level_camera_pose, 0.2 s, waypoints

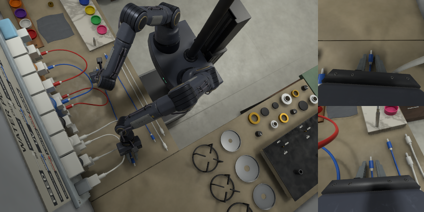R -113 1189 534, -25 76 59, 92 0 39, 26. L 90 1190 68, 26 77 -59, -92 0 -40, 25. Base. Camera 2087, 18 94 28, 98 -18 0
R472797384475576559592500539026 L522797267526577441408500460025 B500500500

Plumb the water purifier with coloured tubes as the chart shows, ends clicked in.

R472801384474576559591500540026 L522801267526577441408500460025
